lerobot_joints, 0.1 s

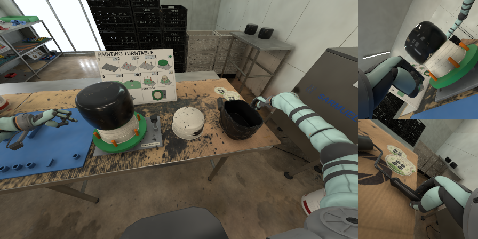R joints 36 67 -20 58 85 -47 21, 597 -577 877, 19 11 -98, 94 -32 14, 16, tips 13 25 104, 18 54 105, 3 54 105. L joints 47 67 -40 57 -43 87 57, 559 348 972, 24 -66 -71, -24 67 -71, 0, tips 18 -37 67, 15 -41 105, 5 -36 62. Torso joints 238. Base. Head -11 40. Camera 145 -16 1362, 66 -14 -74, -19 -98 3
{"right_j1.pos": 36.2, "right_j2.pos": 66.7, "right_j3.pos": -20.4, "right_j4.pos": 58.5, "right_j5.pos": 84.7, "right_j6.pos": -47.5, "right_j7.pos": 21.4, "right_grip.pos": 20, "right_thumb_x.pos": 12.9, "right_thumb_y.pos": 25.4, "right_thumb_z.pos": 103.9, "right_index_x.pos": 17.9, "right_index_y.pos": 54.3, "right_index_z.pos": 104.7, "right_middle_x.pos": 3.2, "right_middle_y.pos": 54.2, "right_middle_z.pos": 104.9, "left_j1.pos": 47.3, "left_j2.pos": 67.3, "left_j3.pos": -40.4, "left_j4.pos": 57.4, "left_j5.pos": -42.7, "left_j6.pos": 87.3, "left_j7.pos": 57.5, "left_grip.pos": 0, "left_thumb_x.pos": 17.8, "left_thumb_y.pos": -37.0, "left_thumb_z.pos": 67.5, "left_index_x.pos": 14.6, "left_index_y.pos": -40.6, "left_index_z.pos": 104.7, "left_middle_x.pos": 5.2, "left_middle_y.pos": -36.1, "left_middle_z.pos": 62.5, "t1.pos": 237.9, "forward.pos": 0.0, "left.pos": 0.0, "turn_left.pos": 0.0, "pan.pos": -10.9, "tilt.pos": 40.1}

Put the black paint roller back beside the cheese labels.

{"right_j1.pos": 37.0, "right_j2.pos": 64.0, "right_j3.pos": -18.6, "right_j4.pos": 57.7, "right_j5.pos": 90.6, "right_j6.pos": -48.1, "right_j7.pos": 17.6, "right_grip.pos": 1, "right_thumb_x.pos": 13.6, "right_thumb_y.pos": 32.8, "right_thumb_z.pos": 101.7, "right_index_x.pos": 17.7, "right_index_y.pos": 48.9, "right_index_z.pos": 103.1, "right_middle_x.pos": 3.3, "right_middle_y.pos": 50.4, "right_middle_z.pos": 103.6, "left_j1.pos": 47.3, "left_j2.pos": 67.3, "left_j3.pos": -40.4, "left_j4.pos": 57.5, "left_j5.pos": -42.7, "left_j6.pos": 87.3, "left_j7.pos": 57.5, "left_grip.pos": 0, "left_thumb_x.pos": 18.4, "left_thumb_y.pos": -37.2, "left_thumb_z.pos": 68.3, "left_index_x.pos": 14.6, "left_index_y.pos": -40.4, "left_index_z.pos": 105.1, "left_middle_x.pos": 5.2, "left_middle_y.pos": -36.1, "left_middle_z.pos": 62.4, "t1.pos": 237.9, "forward.pos": 0.0, "left.pos": -0.1, "turn_left.pos": 0.0, "pan.pos": -10.9, "tilt.pos": 40.1}
